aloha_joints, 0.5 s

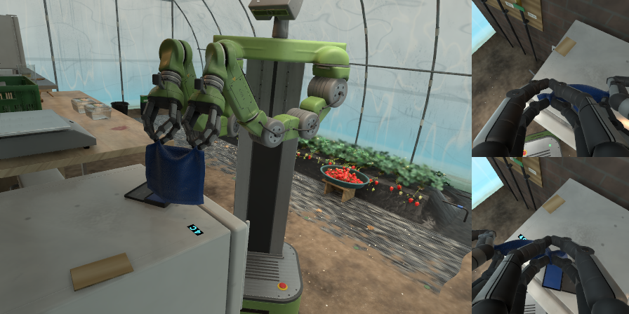R joints 20 -9 95 67 78 -156 149, 531 -319 215, 60 -4 -80, -7 -100 -1, 0, tips 18 -3 147, 18 6 148, -18 8 146, -18 -8 147. L joints -49 47 28 71 97 148 -130, 551 -215 214, 58 -14 -80, -24 -97 0, 0, tips 18 2 147, 18 -7 148, -18 -8 147, -18 8 146. Torso joints 572. Camera 1271 -71 453, -93 -5 -35, -8 100 6
[-0.862, 0.814, 0.490, 1.245, 1.695, 2.591, -2.274, 0.00, 0.018, 0.002, 0.147, 0.018, -0.007, 0.148, -0.018, -0.008, 0.147, -0.018, 0.008, 0.146, 0.357, -0.166, 1.654, 1.166, 1.367, -2.726, 2.597, 0.00, 0.018, -0.003, 0.147, 0.018, 0.006, 0.148, -0.018, 0.008, 0.146, -0.018, -0.008, 0.147, 0.572]

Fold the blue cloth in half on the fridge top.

[-0.857, 0.821, 0.465, 1.251, 1.720, 2.566, -2.251, 0.00, 0.018, -0.025, 0.130, 0.018, 0.033, 0.120, -0.018, 0.029, 0.122, -0.018, -0.029, 0.122, 0.354, -0.152, 1.621, 1.179, 1.353, -2.711, 2.584, 0.00, 0.018, 0.024, 0.130, 0.018, -0.033, 0.119, -0.018, -0.027, 0.122, -0.018, 0.028, 0.122, 0.572]
